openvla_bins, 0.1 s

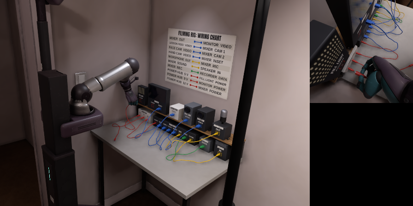R -170 5 2039, -8 58 81, 59 68 -43, 0, tips 18 37 105, 19 56 108, 7 45 62, -10 42 57, -20 38 54. Base. Camera 858, 5 -94 -34

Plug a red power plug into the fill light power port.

128 128 128 128 128 128 0 128 128 128 128 128 128 128 128 128 128 128 128 128 128 128 128 128 128
